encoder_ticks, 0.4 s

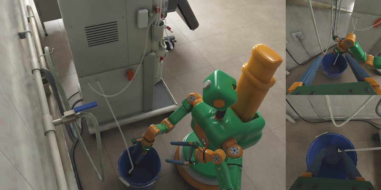R joints 48 -3 -23 94 6 -115 -149, 476 -85 320, 44 0 -90, -9 -99 -4, 54. L joints 70 54 -22 143 85 -81 -134, 351 58 528, 62 -64 -45, -66 -74 13, 80. Torso joints 165. Camera 714 539 1606, -27 -60 -75, -92 40 1
2590,2017,1790,3115,2118,743,348,54,2843,2658,1797,3670,3013,1130,520,80,165

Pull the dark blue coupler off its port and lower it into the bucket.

done
